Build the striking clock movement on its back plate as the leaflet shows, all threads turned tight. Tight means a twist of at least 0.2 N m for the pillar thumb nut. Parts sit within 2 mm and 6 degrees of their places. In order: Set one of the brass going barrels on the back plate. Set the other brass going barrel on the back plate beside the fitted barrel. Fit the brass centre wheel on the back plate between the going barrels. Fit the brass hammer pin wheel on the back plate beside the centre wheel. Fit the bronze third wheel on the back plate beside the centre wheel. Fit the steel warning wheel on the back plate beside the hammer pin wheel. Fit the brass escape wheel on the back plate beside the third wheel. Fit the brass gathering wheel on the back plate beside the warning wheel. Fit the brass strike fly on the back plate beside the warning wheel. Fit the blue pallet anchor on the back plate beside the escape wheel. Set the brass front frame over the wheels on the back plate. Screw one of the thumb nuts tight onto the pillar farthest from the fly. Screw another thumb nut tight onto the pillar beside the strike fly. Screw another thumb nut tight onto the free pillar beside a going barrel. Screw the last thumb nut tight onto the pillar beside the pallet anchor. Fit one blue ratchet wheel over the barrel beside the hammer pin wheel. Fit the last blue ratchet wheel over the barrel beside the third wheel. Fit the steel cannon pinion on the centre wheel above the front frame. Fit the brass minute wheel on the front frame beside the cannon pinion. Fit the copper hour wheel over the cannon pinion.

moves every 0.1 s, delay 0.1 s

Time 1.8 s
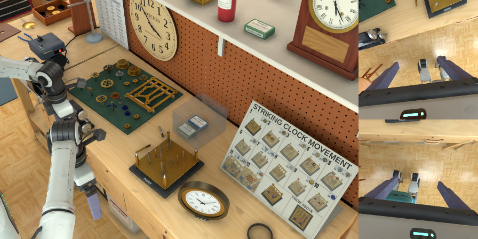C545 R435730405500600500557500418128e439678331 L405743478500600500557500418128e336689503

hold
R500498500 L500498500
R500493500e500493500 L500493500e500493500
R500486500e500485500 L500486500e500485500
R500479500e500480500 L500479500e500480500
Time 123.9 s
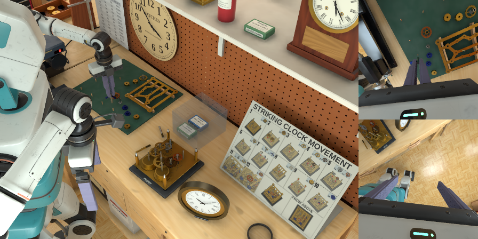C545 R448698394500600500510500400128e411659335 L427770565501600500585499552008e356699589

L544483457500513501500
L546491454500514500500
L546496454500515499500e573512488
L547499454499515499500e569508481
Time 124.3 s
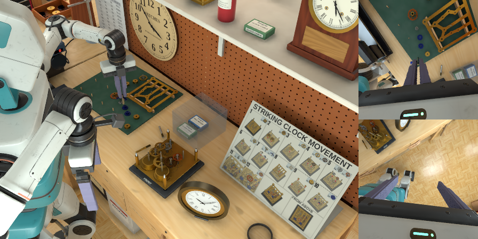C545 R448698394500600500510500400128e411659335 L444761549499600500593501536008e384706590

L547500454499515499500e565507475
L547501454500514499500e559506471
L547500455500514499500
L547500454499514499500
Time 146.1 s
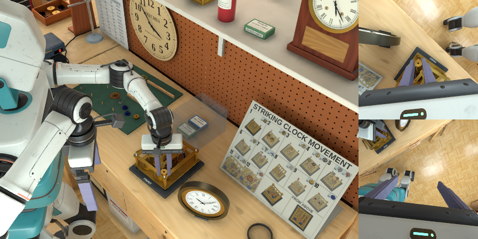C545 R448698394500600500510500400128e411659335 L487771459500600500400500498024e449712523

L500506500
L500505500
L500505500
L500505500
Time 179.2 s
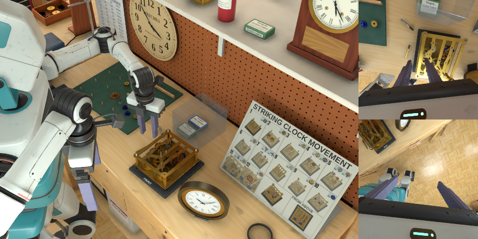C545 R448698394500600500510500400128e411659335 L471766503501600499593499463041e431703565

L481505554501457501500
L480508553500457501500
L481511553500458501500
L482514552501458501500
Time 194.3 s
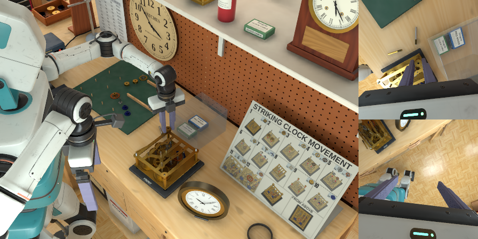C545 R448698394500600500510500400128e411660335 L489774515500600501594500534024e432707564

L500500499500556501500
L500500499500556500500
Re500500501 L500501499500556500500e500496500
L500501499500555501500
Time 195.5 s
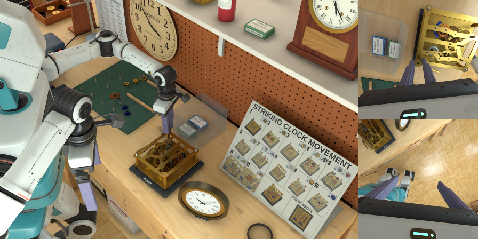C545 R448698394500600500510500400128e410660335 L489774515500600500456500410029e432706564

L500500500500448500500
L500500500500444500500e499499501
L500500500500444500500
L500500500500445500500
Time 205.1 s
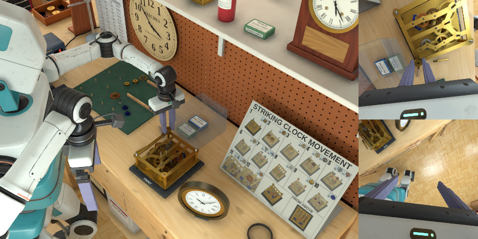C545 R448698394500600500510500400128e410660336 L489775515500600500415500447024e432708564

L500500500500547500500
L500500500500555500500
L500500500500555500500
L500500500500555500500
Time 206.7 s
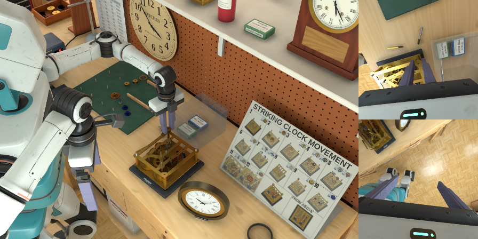C545 R448698394500600500510500400128e410660336 L489775515500600500585500553024e432708564

L500500499499555501500
L500500499499556501500
L500500499499556500500
L500500499500555500500
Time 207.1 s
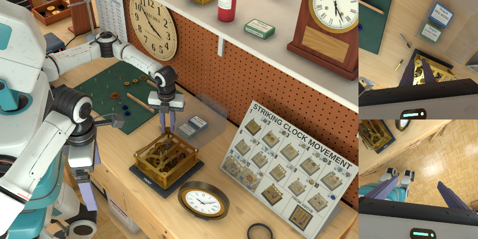C545 R448698394500600500510500400128e410660336 L489775515500600500596500472024e432708564

L500500499500555500500e501496500
L500500499500556501500
L500500499500556501500
L500500499500555500500
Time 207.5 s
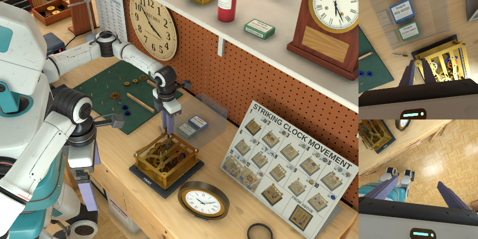C545 R448698394500600500510500400128e410661336 L489775515500600500544500410024e432707564

L500500499500555500510
L500500500500556500508
L500500500500548500500
L500500500500509500500
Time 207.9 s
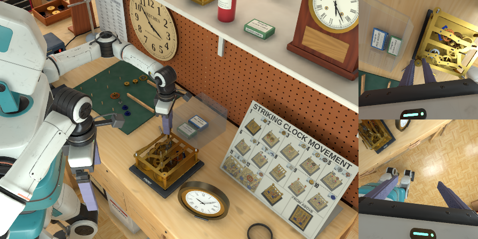C545 R448698394500600500510500400128e410661336 L489775515500600500465500406024e432707564

L500500500500468500500
L500500500500448500500e500497500
L500500500500444500500
L500500500500445500500
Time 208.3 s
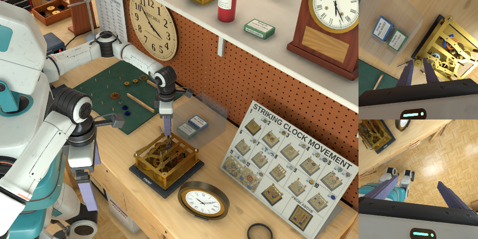C545 R448698394500600500510500400128e410661336 L489775515500600500509500400032e432707564

L500501500500445500500
L500500500500444500500
L500500500500444500500
L500500500500445500500
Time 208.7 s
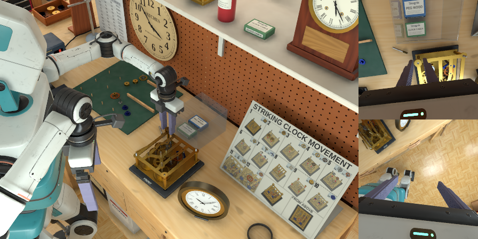C545 R448698394500600500510500400128e410661336 L489775515500600500580500440032e432707564

L500500500500445499500
L500500500500445499500e500497501
L500500500500445500500
L500499500500444500500
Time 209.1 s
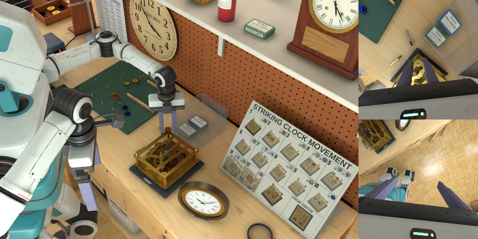C545 R448698394500600500510500400128e410661336 L489775515500600500598500518032e432707564

L500499500500444500500
L500500500500445500500
L500501500500445500500
L500500500500445500500
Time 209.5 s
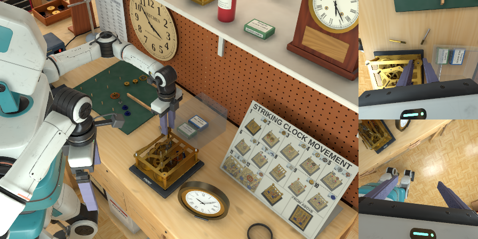C545 R448698394500600500510500400128e410661336 L489775515500600500552500585032e432707564

L500500500500445500500
L500500500501444500500
L500500500501444500500
L500500500500445499500
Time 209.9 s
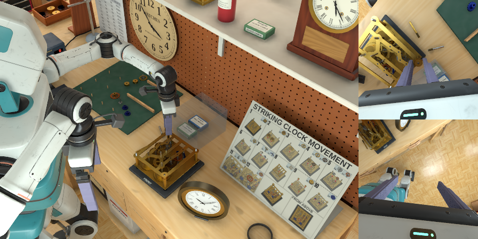C545 R448698394500600500510500400128e410661336 L489775515499600500472500596032e432708564

L500500500500445499500e499499501
L500500500500445500500
L500500500500445500500
L500501500500445500500
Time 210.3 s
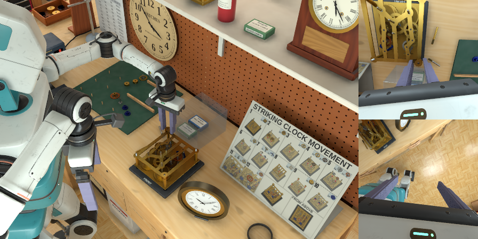C545 R448698394500600500510500400128e410660336 L489775515500600500410500544032e432708564

L500500500500444500477
L500500500500444500500e501498499
L500500500500449500500
L500500500500468500500
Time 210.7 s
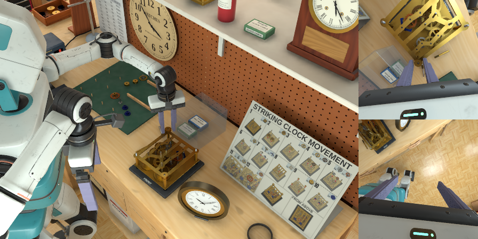C545 R448698394500600500510500400128e410660336 L489775515500600500407500464028e432708564

hold
L500500500500498500500
hold
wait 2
L500500500500523501500
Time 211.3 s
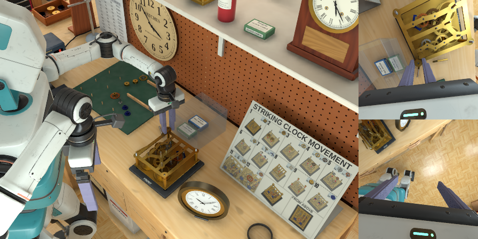C545 R448698394500600500510500400128e410660336 L489775515500600500415500447024e432708564

L500501500500547501500
L500501500500555500500
L500501500500555500500
L500501500500555500500
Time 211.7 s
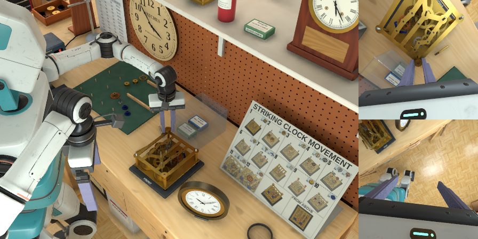C545 R448698394500600500510500400128e410660336 L489775515500600500400500498024e432708564

L500501500500555500500
L500501500500556500500
L500501500500556500500
L501501500500555501500
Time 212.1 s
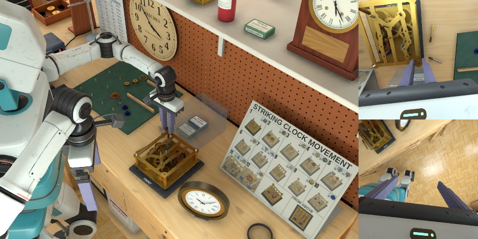C545 R448698394500600500510500400128e410660336 L489775515500600500432500573024e432708564

L501501500500555501500e500497500
L501501500500556500500
L501501500500556500500
L501501500499555500500
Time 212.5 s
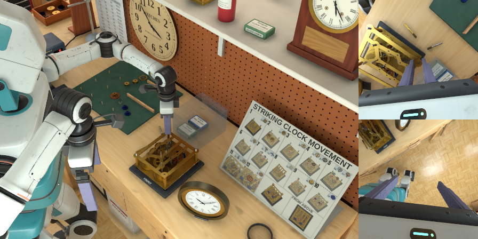C545 R448698394500600500510500400128e410660336 L489775515500600500508500600024e432708564

L501501499499555500500
L501501499500555500500
L501501499500556500500
L500501499499556500500
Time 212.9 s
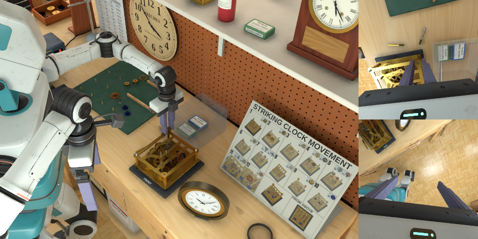C545 R448698394500600500510500400128e410660336 L489775515500600500579500562024e432708564

L500501500499556500500
L500500501500556501500
L500500501501554500500e501497499
L500500500500488500500
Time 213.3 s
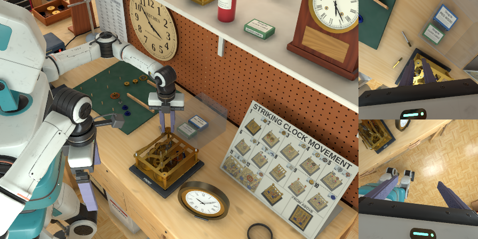C545 R448698394500600500510500400128e410660336 L489775515500600500599500484025e432708564

hold
hold
hold
hold
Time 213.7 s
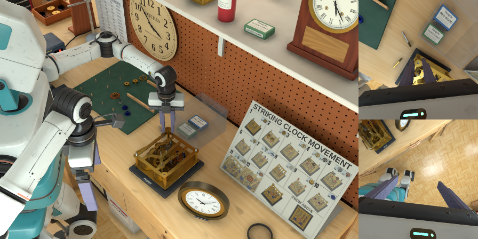C545 R448698394500600500510500400128e410660336 L489775515500600500600500494024e432708564

L500500499500506500500
L500500499500513500500
L500500500500500500500
hold
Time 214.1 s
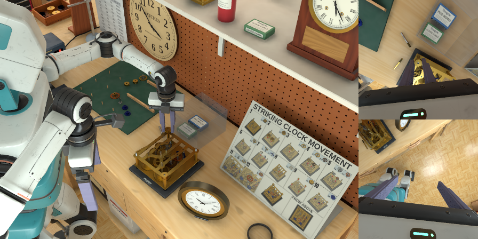C545 R448698394500600500510500400128e410660336 L489775515500600500599500486024e432708564

hold
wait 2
L500500500500500500500
L500500500500504500500
L500500500500510500500
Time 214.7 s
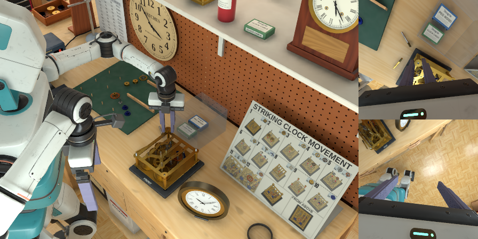C545 R448698394500600500510500400128e410660336 L489775515500600500600500491024e432708564

L500500500500524500500
L500500500500535500500
L500500500500525500500
L500500500500509500500
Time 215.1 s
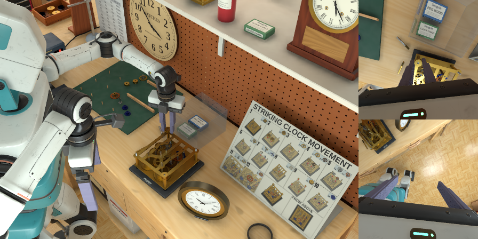C545 R448698394500600500510500400128e410660336 L489775515500600500592500461024e432708564

hold
hold
L500500500500501500510
L500500500500501500507
hold
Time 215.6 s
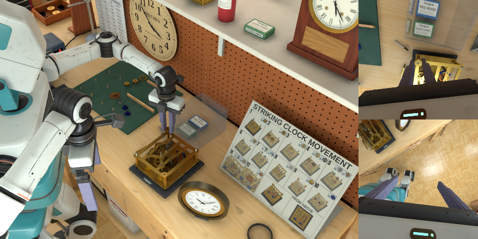C545 R448698394500600500510500400128e410660336 L489775515500600500589500454024e432708564

L500500500500500500500
hold
hold
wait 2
L500489500
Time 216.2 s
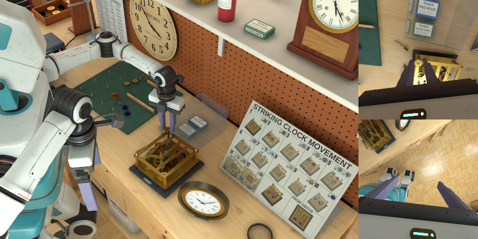C545 R448698394500600500510500400128e410660336 L489775515500600500588500453031e432708564

L498478503500500500510
L489476515
L479481529500498500500
L470488541500489500500
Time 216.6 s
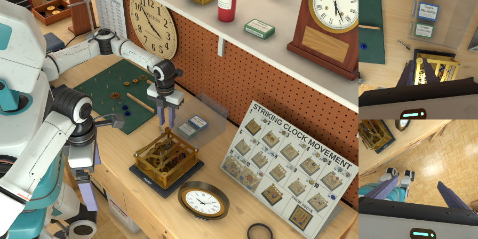C545 R448698394500600500510500400128e410660336 L487768517500600500588500453031e430705566

L465495548500480500500
L464499551500473501500
L465501552500470501500
L467501553500469501500
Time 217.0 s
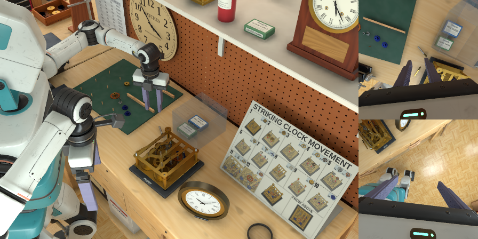C545 R448698394500600500510500400128e410660336 L473765537501600500598499478041e412704581

L468501554500469501500
L469501555500469501500
L470503556500469501500
L472505556501469501500
